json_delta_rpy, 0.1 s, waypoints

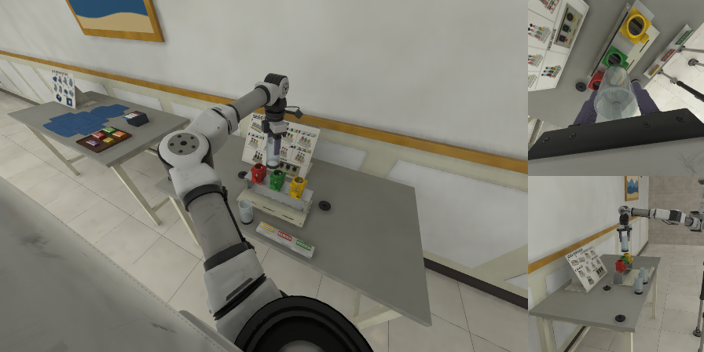R 777 273 324, 0 0 -100, -69 -73 0, 57. Base. Head 27 44. Camera 243 38 721, 64 33 -69, 46 -89 0

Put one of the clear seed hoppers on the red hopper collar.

{"arm": {"position": {"x": 9.4, "y": 48.5, "z": -1.3}, "rotation": {"roll": -0.1, "pitch": 0.1, "yaw": 6.6}, "grip": 0.44}, "base": {"forward": 0.3, "left": 0.5, "turn_left": 0.0}, "head": {"pan": -0.2, "tilt": 0.0}}
